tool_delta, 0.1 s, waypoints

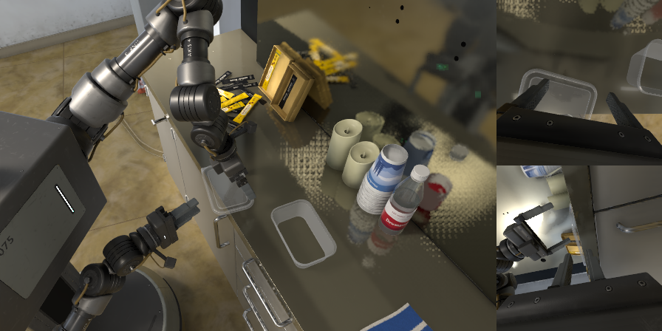R -141 817 540, 75 0 66, 0 100 0, 26. L -12 766 593, 34 94 4, 36 -9 -93, 108. Camera 821, 0 77 64, 100 0 0

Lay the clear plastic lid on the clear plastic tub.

R500501500 L516516506485505523500
